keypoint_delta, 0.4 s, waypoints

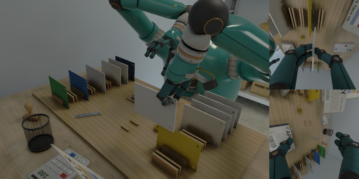R 93 293 746, -52 68 -52, -48 -73 -48, 116, tips 0 -67 145, 12 66 146, -12 66 147. L 91 287 473, -20 94 28, -71 6 -71, 0, tips 0 7 145, 12 -9 146, -12 -9 146. Base. Camera 512, 1 48 88, 100 -2 0

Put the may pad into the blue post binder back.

R500500500503503502499497497t500499500i500500500m500500501 L486522592569479571565462568t500476486i500518492m500520490 B500500500
